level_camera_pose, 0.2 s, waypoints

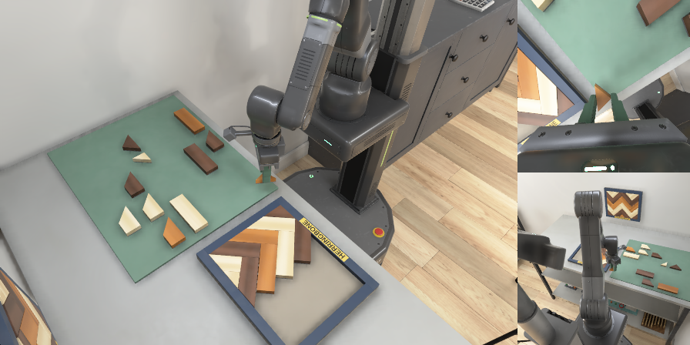R 18 782 700, 0 100 0, -15 0 99, 26. Base. Camera 855, 0 74 67, 100 0 0
R505695425500600500485500599026 B500500500

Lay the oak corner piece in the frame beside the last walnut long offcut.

R517693405499600500422499562017
